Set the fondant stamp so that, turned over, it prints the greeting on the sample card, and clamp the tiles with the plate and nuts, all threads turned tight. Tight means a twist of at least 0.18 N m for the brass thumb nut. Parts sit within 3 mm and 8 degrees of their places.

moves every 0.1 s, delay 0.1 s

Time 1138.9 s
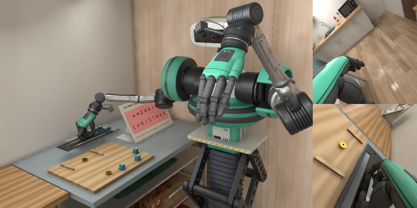C517 R401664649490599508437500422015t518526607i518566608m506545563r490543556l478542551e503620667 L528557429499600500560501580096t515512623i521394624m504394625r487393622l472396602e591575468

R487498544
R490498545
R493498546500499500500
R497499546
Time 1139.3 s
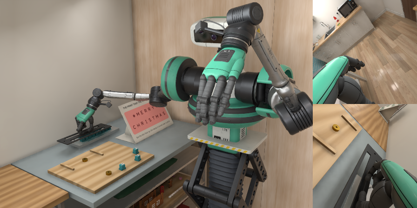C517 R397663667489599508438499421015t518526607i518566608m506545563r490543556l478542551e496617667 L528557429499600500560501580096t515512623i521394624m504394625r487393622l472396602e591575468

R501499545
R503500542
R504501538
R503503531501499500500
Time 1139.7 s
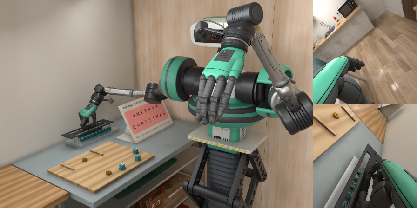C517 R397663684489599507439499421015t518526607i518566608m506545563r490543556l478542551e490613667 L528557429499600500560501580096t515512623i521394624m504394625r487393622l472396602e591575468

R503506524
R501508516t499508496
R501510510
R500508504
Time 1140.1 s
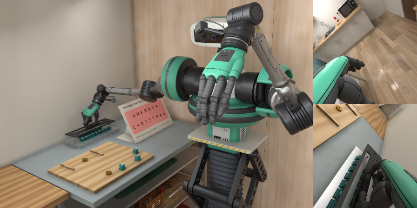C517 R398666693489599507440499420015t517526607i518566608m506545563r490543556l478542551e485609666 L528557429499600500560501580096t515512623i521394624m504394625r487393622l472396602e591575468

R501504501
hold
hold
R500499500
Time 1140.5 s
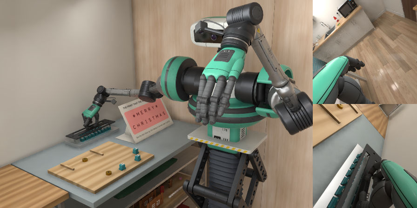C517 R399668694489599508440500420015t517526607i518566608m506545563r490543556l478542551e484609665 L528557429499600500560501580096t515512623i521394624m504394625r487393622l472396602e591575468

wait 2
R502501499
R504502498500500501500
R505503498499501501500
R505503498499501501500
